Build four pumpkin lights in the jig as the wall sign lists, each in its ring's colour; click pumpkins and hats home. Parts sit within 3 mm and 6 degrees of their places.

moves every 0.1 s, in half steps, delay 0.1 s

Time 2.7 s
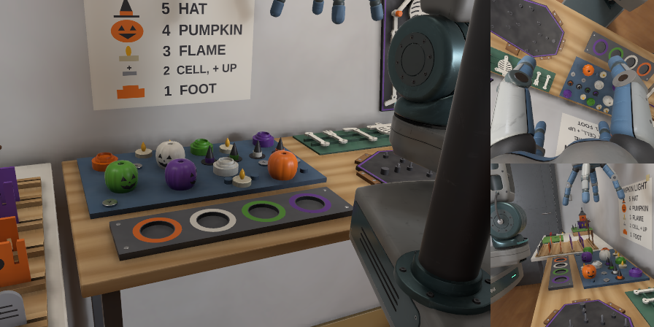C522 R537513470500600500400500497160t500407658i593500658m500593658r407500658e567457405

hold
B501500506
B504500521
B508500539
R496500499 B510500551
B510500551
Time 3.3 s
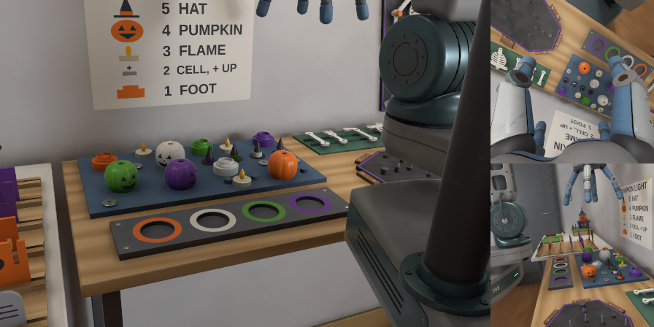C522 R528514468500600500401500489160t500407658i593500658m500593658r407500658e564457405

B507500540
B504500522
R504500501
hold
hold
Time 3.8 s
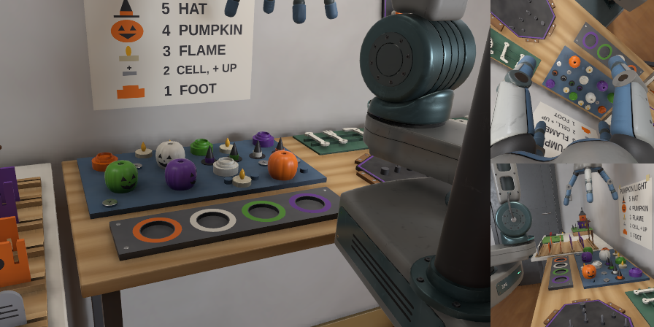C522 R516513464500600500402500479160t500407658i593500658m500593658r407500658e558457405

R500500500
hold
hold
hold
Rt500501500i499500500m500499500r501500500
R501500503t500512500i488500500m500488500r512500500
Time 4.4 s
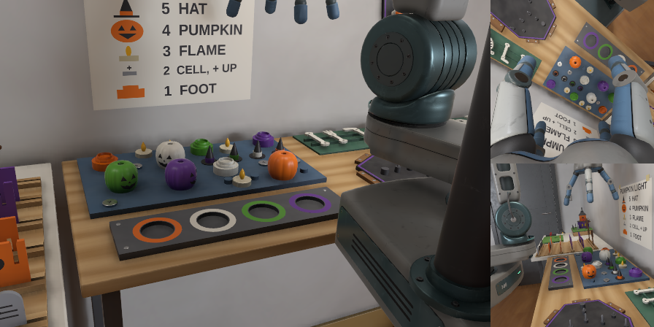C522 R517513464500600500402500480160t500407658i593500658m500593658r407500658e558457405

R499502504500502500500
R500506512500506500500t500511500i489500500m500489500r511500500
R500512519500508500500t500510499i490500499m500490499r510500499
R498520528500512500500t500511500i489500500m500489500r511500500
R498526532500514500500t500511500i489500500m500489500r511500500
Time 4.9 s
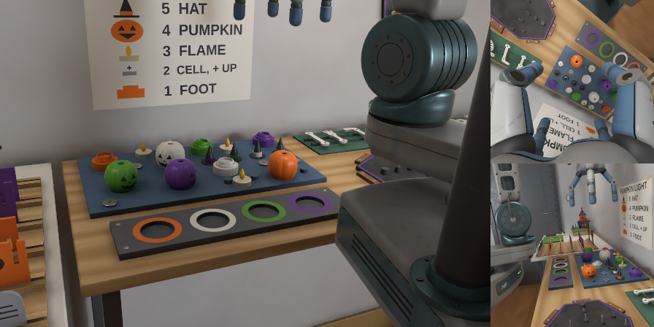C522 R517515467500600500401500484136t500423658i578500658m500578658r422500658e557457407

R497534534500516500500t500512500i489500500m500489500r511500500
R497542537502516501500t500511500i489500500m500489500r511500500
R497548537502516501500t500511500i489500500m500489500r511500500
R497550537500516500500t500512500i489500500m500489500r511500500
R497552537500516500500t500512500i489500500m500489500r511500500
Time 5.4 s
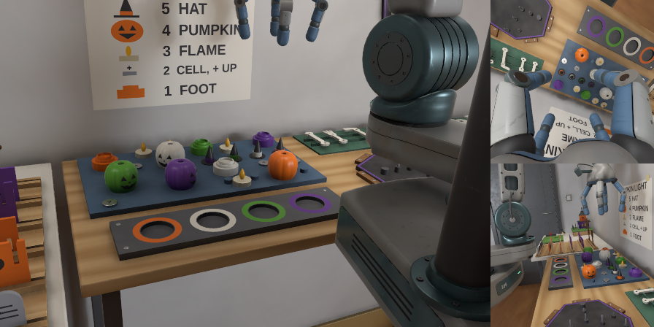C522 R516526476500600500400500498103t500440658i562500658m500562658r438500658e554458414

R497554537500516500500t500512500i488500500m500488500r511500500
R499554535502516501500t500512500i488500500m500488500r512500500
R497552534502516501500t500505500i488500500m500488500r512500500
R497552534502514501500t500505500i494500500m500494500r506500500
R497552537501514498500i494500500m500494500r506500500
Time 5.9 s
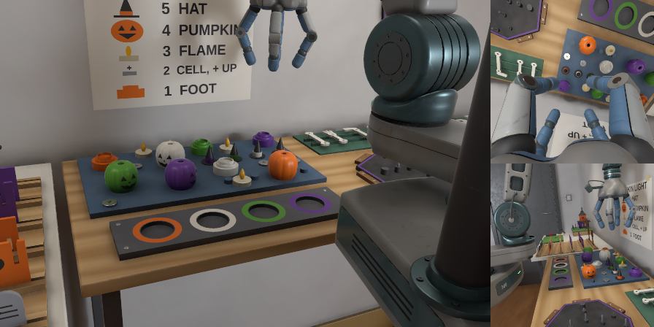C522 R515540486500600500401500513071t500456658i546500658m500546658r454500658e550460423

R497552537501516498500t500509498i489500497m500489497r511500497
R497552537502516501500t500502499i497500499m500497499r503500499
R499552535502516501500t500499500
R499552535502516501500i503500501m500503501r497500501
R497554529500514500500t500498501
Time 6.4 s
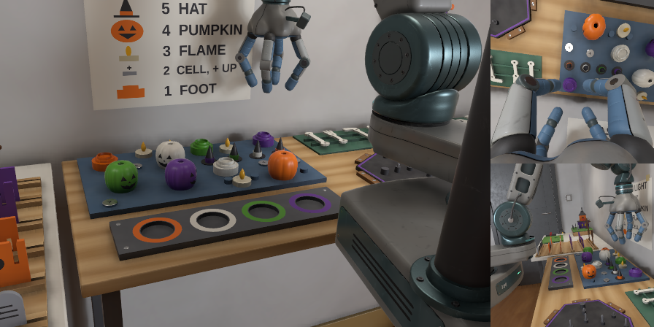C522 R515554495500600500404500527061t500459657i540500657m500540657r460500657e546464434

R498554525500510500500
R500552519502508501500
R498552513502506501500
R499550509
R499546504500502500500
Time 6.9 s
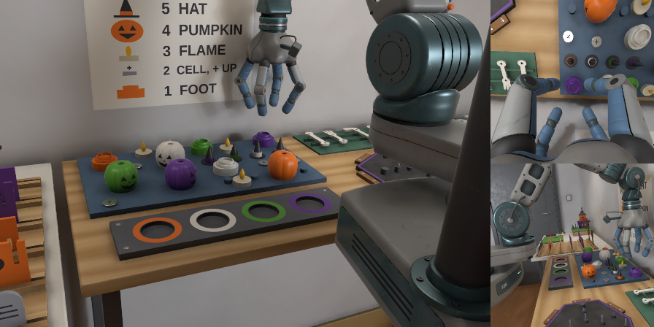C522 R515567500500600500406500534064t500458658i541500657m500541657r458500657e543469442

R499538502
R500528500
R500516500
R500506500
hold
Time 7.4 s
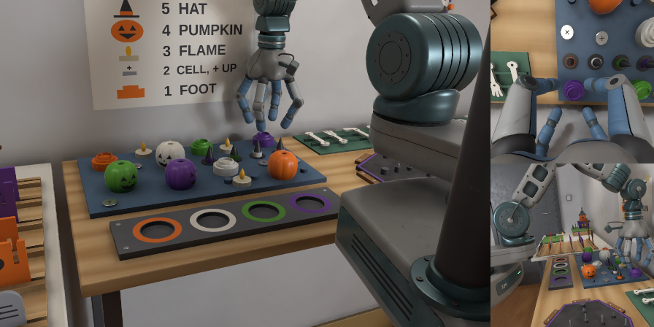C522 R515576501500600500406500535064t500458658i541500657m500541657r458500657e541473446

R500500500
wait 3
R496506502
R493512503
R493524503
R496532502
R499534502
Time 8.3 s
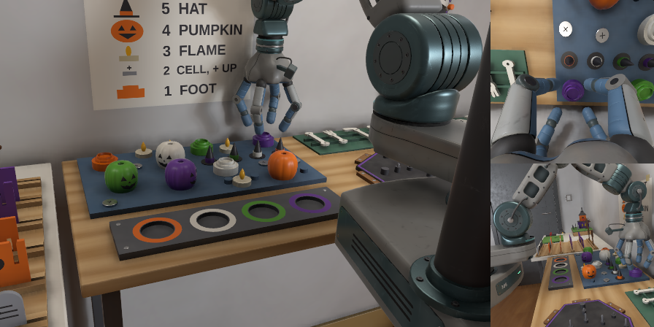C522 R514579502500600500406500535064t500458658i541500657m500541657r458500657e540474447

R499532502
R500522500
R500514500
hold
hold
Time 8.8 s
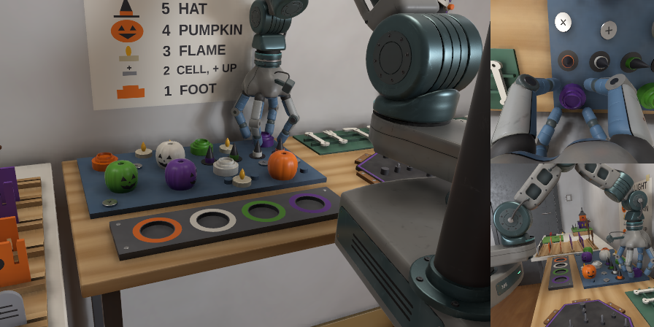C522 R513586502500600500406500535064t500458658i541500657m500541657r458500657e539477450

hold
Rt500511500i489500500m500489500r511500500
Rt500504499i495500499m500495499r505500499
Rt500504500i496500500m500496500r504500500
Rt500505500i495500500m500495500r505500500
Rt500504500i496500500m500496500r504500500
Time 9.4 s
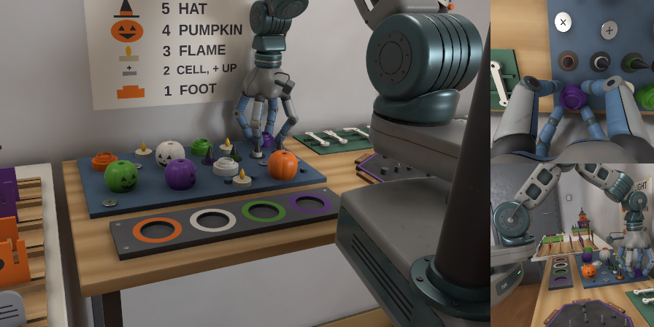C522 R513586502500600500406500535052t500464657i535500657m500536657r464500657e539477450

Rt500505500i495500500m500495500r505500500
Rt500503498i495500498m500495498r504500498
Rt500508497i489500496m500488496r511500496
Rt500512495i482500493m500482493r518500493
Rm500482493
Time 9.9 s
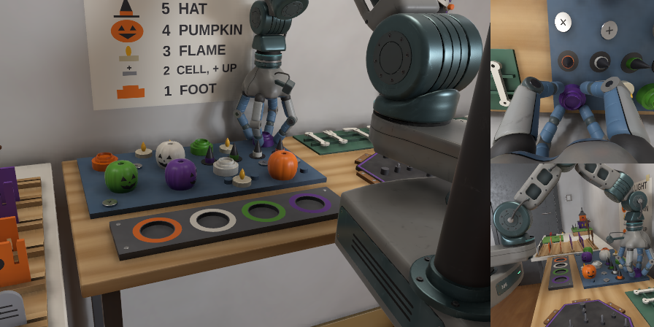C522 R513586502500600500406500535045t500468657i532500657m500533657r468500657e539477450

Ri483500493
hold
R500492500
R500478500t500510496
R502456494
R504434486
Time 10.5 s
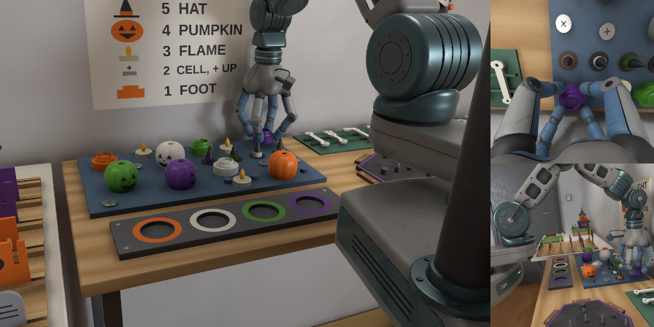C522 R513583502500600500406500535044t500469657i531500657m500532657r468500657e539476450

R510430463
R518448433
R525472408e517452420
R528490396e517458416
R527498391
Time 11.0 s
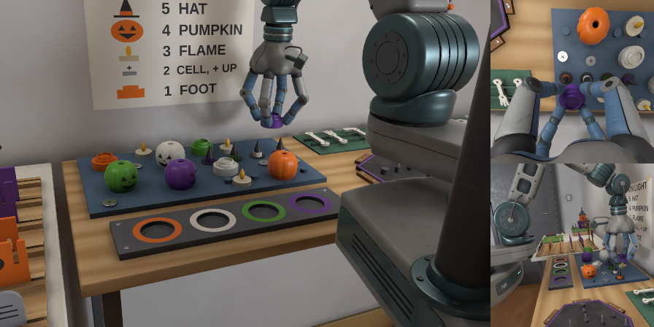C522 R517570486500600500406499535044t500469656i531500657m500532657r468500657e544465435

R528500392
R530500393
R529500390
R526500407
R517500434
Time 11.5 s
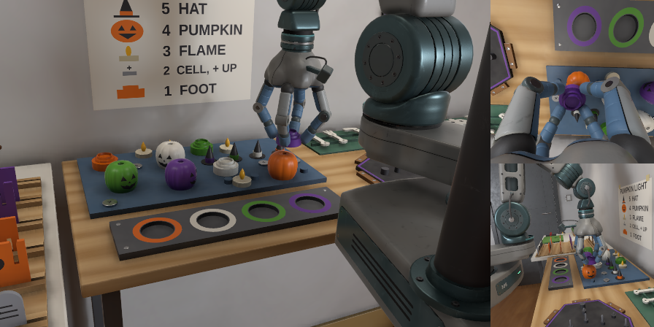C522 R524570457500600501406499535044t500469656i531500657m500532657r468500657e550458412

R511500457
R508500467e493500460
R509500465e469500446
R508500462e463500440
R512500453e465498434
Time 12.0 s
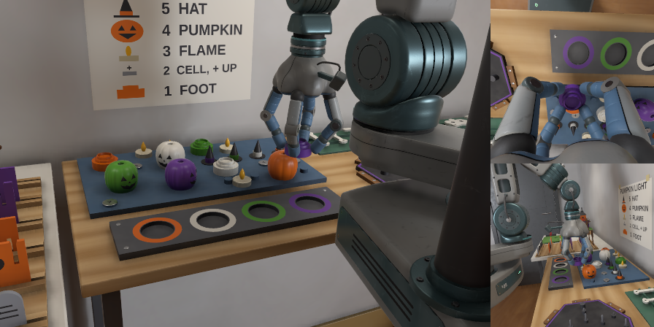C522 R526570447500600500406500535044t500469656i531500657m500532657r468500657e550457398

R517500442e467498423
R519500431e473500417
R517512437501500498500e479500438
R516530451e482500469
R510546471e484504506
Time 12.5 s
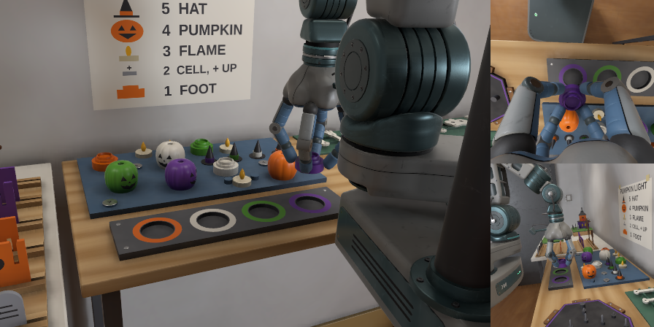C522 R530572431500600500406499534044t500469656i531500657m500532657r468500657e542457380

R505552489e485510533
R501542498e489510536
R500526500e493508522
R500510500
hold
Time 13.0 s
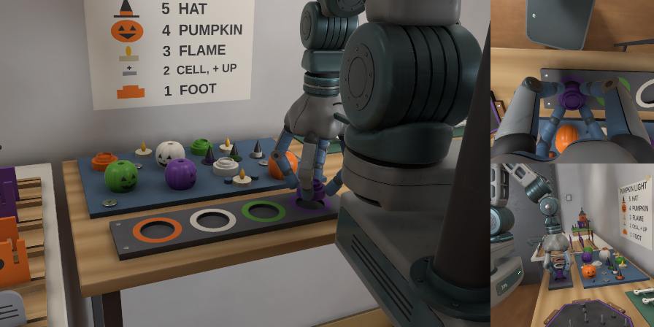C522 R530582428500600500406500535044t500469656i531500657m500532657r468500657e539459385

hold
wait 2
R502508501
R502514501t500509497m500482492
R499518502
R500516500e495510511
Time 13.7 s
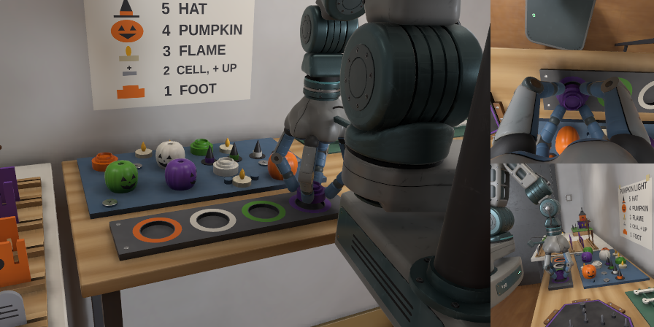C522 R531584428500600500406500535044t500469657i531500657m500532657r468500657e539459387

R500514500e497510505
R501510498e498510503
hold
hold
R500500500
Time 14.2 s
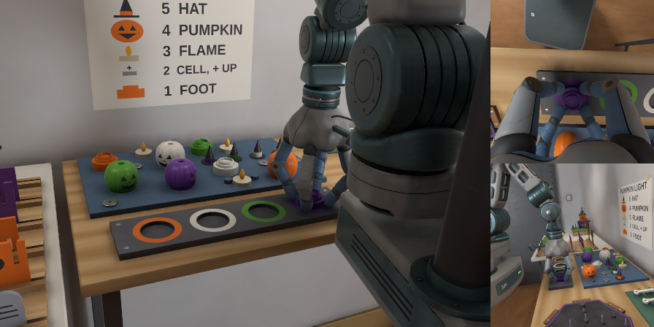C522 R530587428500600500406500535044t500469657i531500657m500532657r468500657e538461389

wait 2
Rt500505499i491500497m500491497r508500497
Rt500499500i501500500m500499500r501500500
Rt500498500i502500500m500502500r498500500
Rt500496500i504500500m500504500r496500500
Rt500494500i506500500m500506500r494500500
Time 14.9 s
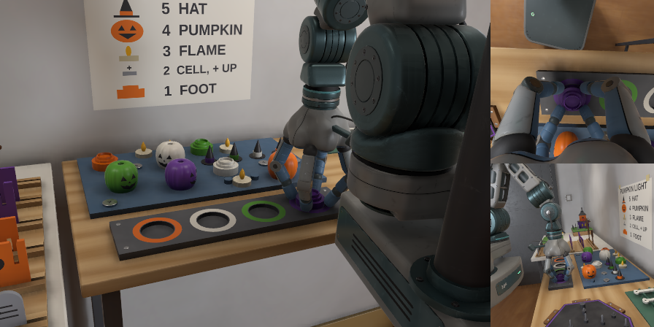C522 R530587428500600500406500535047t500467657i533500657m500533657r467500657e538461389

Ri506500500m500506500r494500500
Ri504500500m500504500r496500500
hold
R500492500
R500478500
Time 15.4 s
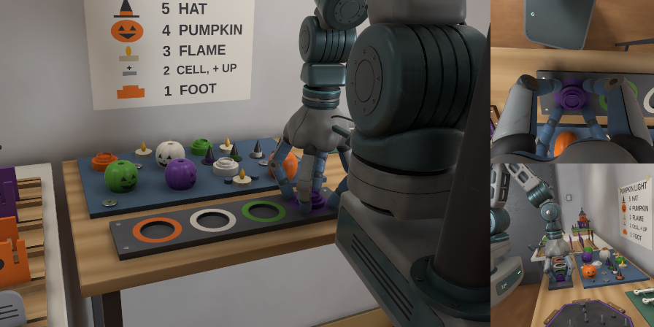C522 R530587428500600500406500535059t500461657i539500657m500539657r461500657e538461389

R497456505e508492459
R490436512e510490449
R471436529e499496473
R449458552500502500500e485504519
R433482573e472516553
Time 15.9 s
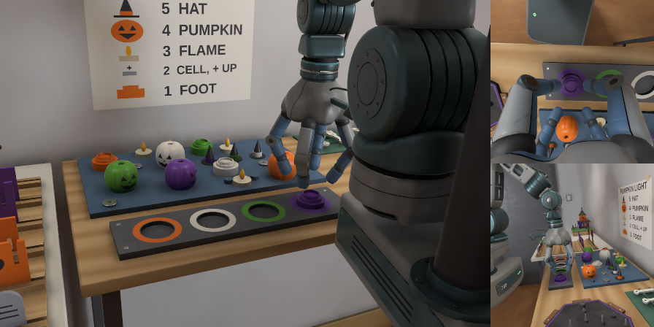C522 R528575431500600501406500535059t500461657i539500657m500539657r461500657e539459380

R424494582499502502500
R422498582499502502500
R421500584500504500500
R421502584
R422500582502502501500
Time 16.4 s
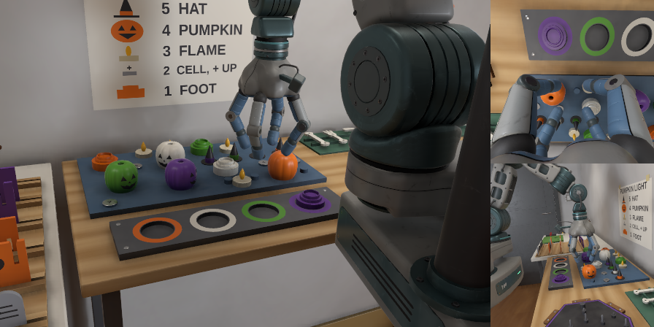C522 R509572452501600499407501537059t500461657i539500657m500539657r461500657e531465398

R422500582501502503500
R421500584501504503500
R422500582e459552566
R427500579502502501500
R437508566503502502500
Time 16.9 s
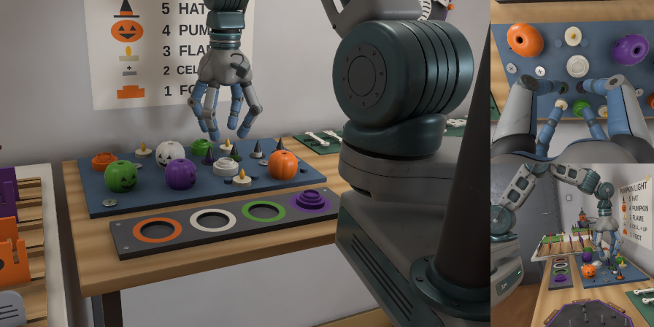C522 R489572474501600499408501540059t500461657i539500657m500539657r461500657e520476418

R455522550
R474528528
R490524512
R498514503
hold
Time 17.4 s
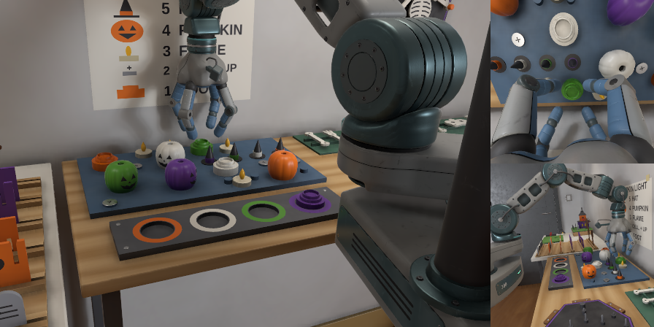C522 R479577486500600500409500541059t500461657i539500657m500539657r461500657e514486428

hold
R502500501
hold
hold
hold
R500508500
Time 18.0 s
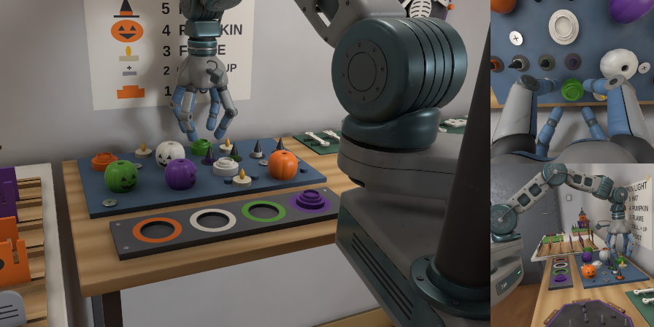C522 R479578486500600500409500541059t500461657i539500657m500539657r461500657e514486428

R500520500
R500532500
R500536500
R501528498
R500516500
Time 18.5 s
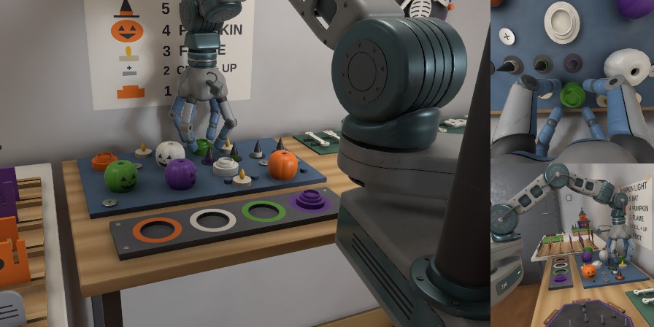C522 R479584486500600500409500541059t500461657i539500657m500539657r461500657e513489430

R500506500
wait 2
Rt500504500i496500500m500496500r504500500
hold
Rt500504500i496500500m500496500r504500500
Rt500504500i496500500m500496500r504500500
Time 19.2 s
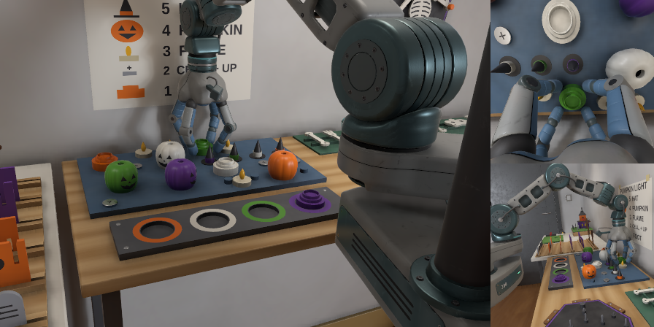C522 R479586486500600500409500541056t500463657i538500657m500538657r462500657e513489430

Rt500504500i496500500m500496500r504500500
Rt500504500i496500500m500496500r504500500
Rt500501499i498500499r502500499
Rt500505498i491500497m500491497r508500497
Rt500510496i484500494m500484494r515500494
Rt500511496i483500493m500482492r517500493
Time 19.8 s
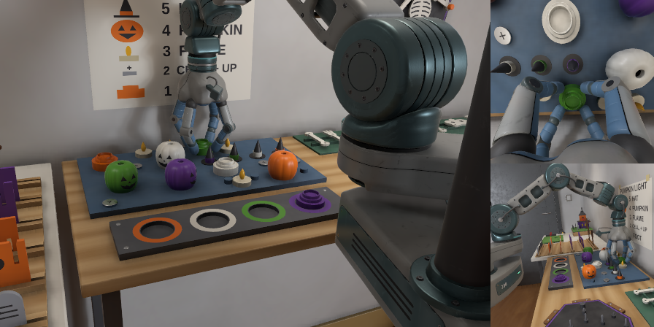C522 R479586486500600500409500541046t500468657i533500657m500533657r468500657e513489430

Rm500483493r516500494
hold
R500498500i484500494
R500484500
R500466500
R501448498
R504442493
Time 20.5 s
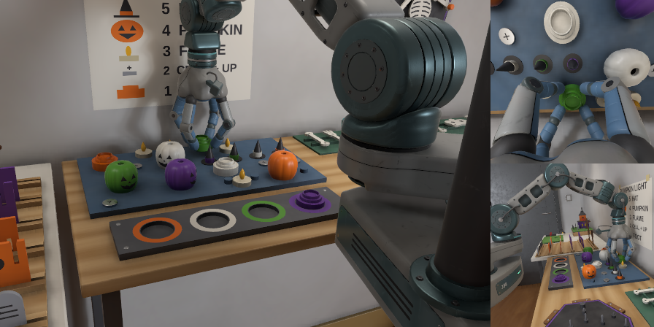C522 R479582486500600500409500541044t500469656i532500657m500532657r468500656e513488429

R516456472
R528478447498500499500e517466449
R540492421
R547498404
R551500397
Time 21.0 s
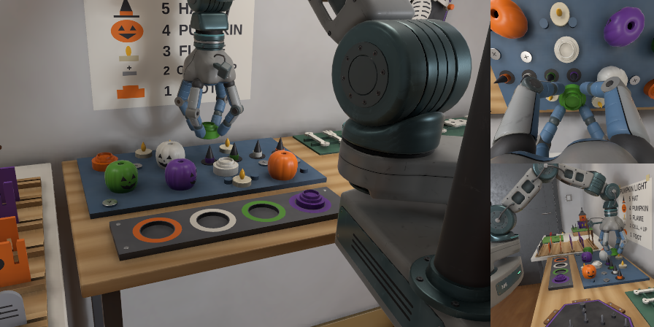C522 R483574476500600500409500541044t500469656i532500657m500532657r468500656e517479419

R553500398
R553500398
R554500397
R552500395
R551498397
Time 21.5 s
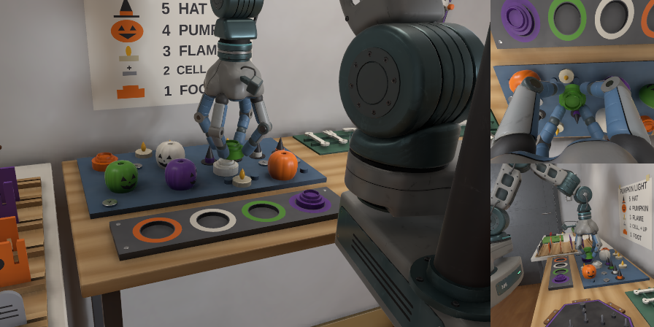C522 R496574448499600501409499541044t500469656i532500657m500532657r468500656e526466397

R551498402e538478417
R547500407
R539504423
R527512448
R515528474
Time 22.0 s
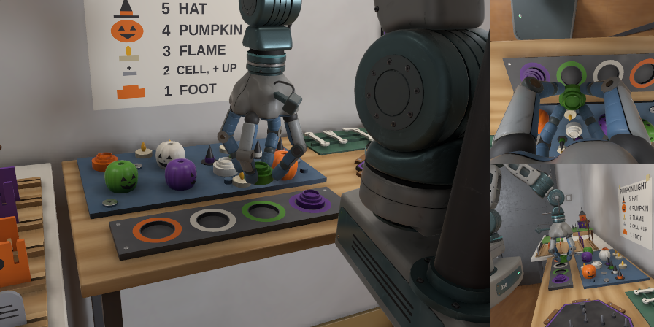C522 R507574425499600501409499541044t500469656i532500657m500532657r468500656e535460376

R505542489
R501538498
R500524500
R500510500
hold
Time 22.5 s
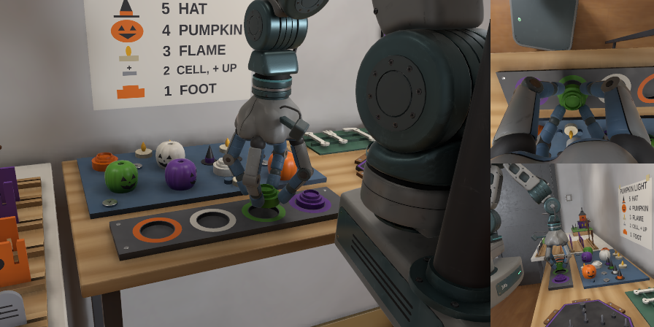C522 R510582419500600500409500541044t500469656i532500657m500532657r468500656e533462379

hold
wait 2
R500506500
R499514502
R499518502
R500518500
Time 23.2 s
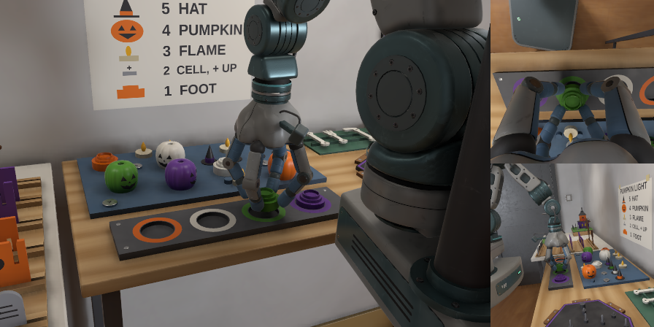C522 R510583419500600500409500541044t500469656i532500657m500532657r468500656e532462380

R501514498
R500510500
hold
hold
hold
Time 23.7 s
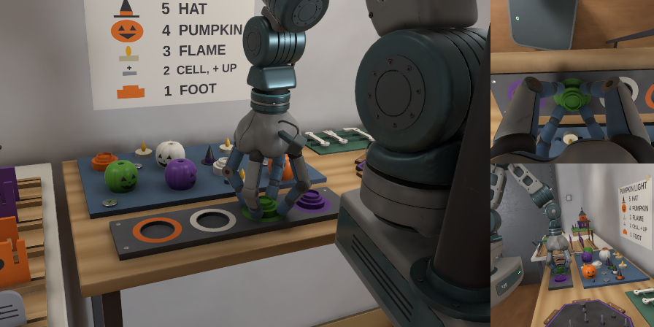C522 R510587420500600500409500541044t500469656i532500657m500532657r468500656e531463383

Rt500505498i492500497m500491497r508500497
Rt500499500i501500500m500499500r501500500
Rt500498500i502500500m500502500r498500500
Rt500496500i504500500m500504500r496500500
Rt500496500i504500500m500504500r496500500
Ri503500500
Rt500497500i503500500m500503500r497500500
hold
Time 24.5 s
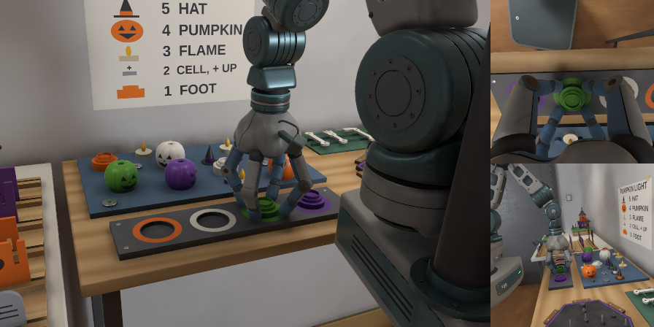C522 R510587420500600500409500541055t500463657i537500657m500537657r463500657e531463383

R500492500t500498501m500502500r497500501
R500476500i501500501
R498460506
R493452517
R482460541
R467480572
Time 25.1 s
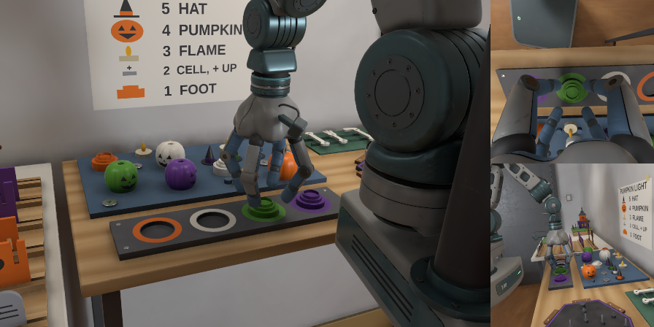C522 R509580421500600500409500541059t500461658i539500658m500539657r461500658e533461379

R457496594
R452500605e462534576
R452500605e465534575
R453500601e467534576
R461502589
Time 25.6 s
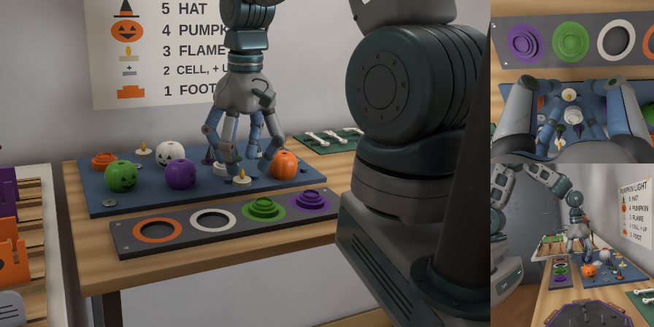C522 R499577444501600499409501541059t500461658i539500658m500539657r461500658e526467395

R471500565
R483500537
R492506516
hold
hold
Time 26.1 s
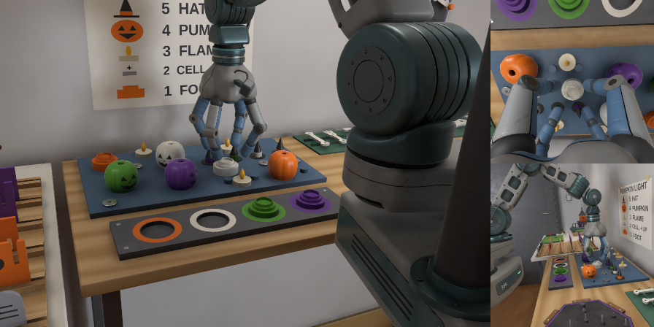C522 R493577459501600500409501541059t500461658i539500658m500539657r461500658e522472407

R500500500
hold
hold
R503508499
R503520499
R500530500
